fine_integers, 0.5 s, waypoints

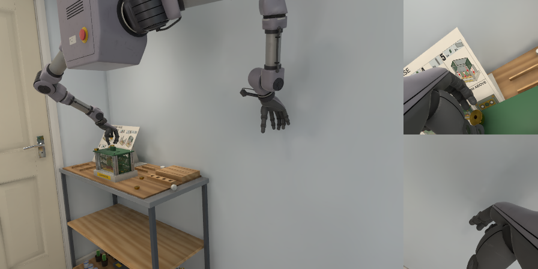R 487 -387 319, 0 0 -100, 100 0 0, 96, tips 15 -12 123, 26 105 124, 5 106 125, -16 106 122, -40 102 103. L 338 616 195, -1 0 -100, -98 -19 1, 33, tips 15 -23 124, 23 -71 125, 5 -71 125, -11 -40 66, -27 -38 59. Base. Camera -472 -864 453, 74 66 -14, 66 -75 -4
48696,-38651,31857,-22216,-22211,0,9600,1501,-1205,12306,2592,10542,12444,500,10633,12532,-1610,10618,12174,-3972,10202,10319,33822,61596,19539,24182,-19912,-115,3282,1503,-2299,12420,2261,-7062,12500,500,-7099,12512,-1133,-4039,6590,-2708,-3776,5910,0,0,0

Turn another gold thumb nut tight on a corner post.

48696,-38642,31853,-22215,-22214,0,9600,1499,-1201,12307,2591,10539,12445,500,10631,12533,-1610,10615,12175,-3972,10200,10320,34020,61786,19449,30256,-8435,-23,3328,1507,-2316,12413,2314,-7062,12499,500,-7106,12508,-1153,-4038,6609,-2714,-3776,5923,-29,13,1
